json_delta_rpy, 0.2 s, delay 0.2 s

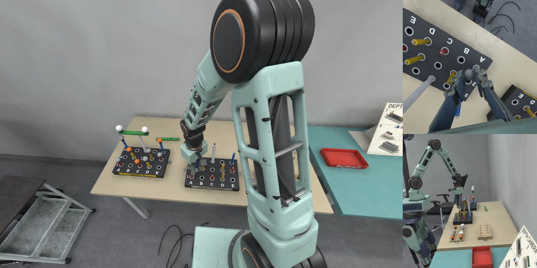R 361 193 115, -1 -1 -100, -70 71 0, 22. Base. Camera -1 141 758, 67 5 -74, 7 -100 0

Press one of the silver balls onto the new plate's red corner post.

{"arm": {"position": {"x": 0.4, "y": 2.0, "z": -3.4}, "grip": 0.00}}
